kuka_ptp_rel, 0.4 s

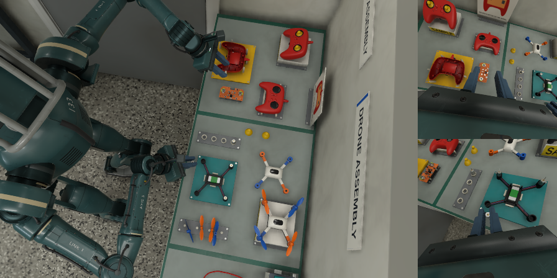R joints 73 25 -89 119 33 -73 -112, 454 29 63, 60 35 -72, 51 -86 0, 11. L joints 89 74 -76 117 -111 73 45, 511 330 192, 62 -1 -78, -1 -100 0, 35. Torso joints 319. Base. Camera 576 -263 1253, -6 31 -95, 98 18 -1

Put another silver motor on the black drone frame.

R: PTP_REL {A1 0.28, A2 -1.38, A3 0.16, A4 -3.14, A5 0.70, A6 1.38, A7 -1.15}
R: GRIP(8.9)
